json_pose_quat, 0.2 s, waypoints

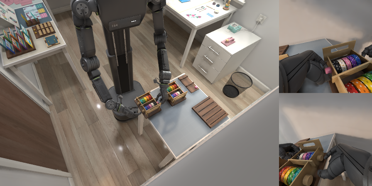R 480 -62 41, -12 86 -49, 99 14 0, 21, tips 12 16 104, 13 63 105, 6 36 62, -8 34 56, -18 33 50. L 479 89 42, 8 -57 -82, -99 -14 0, 8, tips 13 -24 104, 13 -53 105, 5 -36 62, -8 -34 55, -18 -33 49. Base. Camera 903 -245 986, -49 22 -84, 39 92 1
{"right": {"position": [0.480, -0.062, 0.041], "rotation": [0.380, -0.567, -0.652, -0.329], "gripper": 0.021, "thumb": [0.012, 0.016, 0.104], "index": [0.013, 0.063, 0.105], "middle": [0.006, 0.036, 0.062], "ring": [-0.008, 0.034, 0.056], "little": [-0.018, 0.033, 0.050]}, "left": {"position": [0.479, 0.089, 0.042], "rotation": [0.196, 0.721, -0.625, 0.228], "gripper": 0.008, "thumb": [0.013, -0.024, 0.104], "index": [0.013, -0.053, 0.105], "middle": [0.005, -0.036, 0.062], "ring": [-0.008, -0.034, 0.055], "little": [-0.018, -0.033, 0.049]}, "base": [0.000, 0.000, 0.000]}

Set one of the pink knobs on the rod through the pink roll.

{"right": {"thumb": [0.013, 0.015, 0.104], "middle": [0.005, 0.036, 0.062]}, "left": {"position": [0.479, 0.092, 0.042], "gripper": 0.000, "thumb": [0.014, -0.037, 0.100], "index": [0.015, -0.041, 0.101], "middle": [0.005, -0.036, 0.059], "ring": [-0.008, -0.033, 0.052], "little": [-0.017, -0.033, 0.047]}}
